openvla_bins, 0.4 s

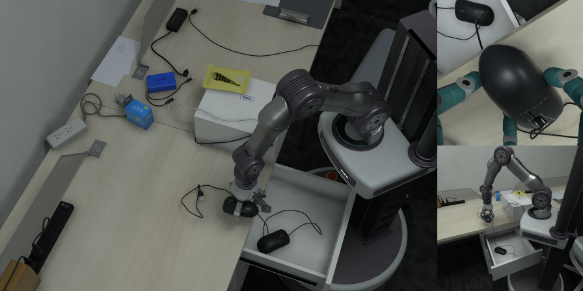R 69 163 1637, -2 55 83, -99 11 -10, 59, tips 0 -34 123, 35 20 123, -29 17 123. Camera 2280, -2 -53 -84

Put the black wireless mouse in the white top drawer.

176 135 125 128 98 81 95 128 128 128 128 128 128 128 129 128
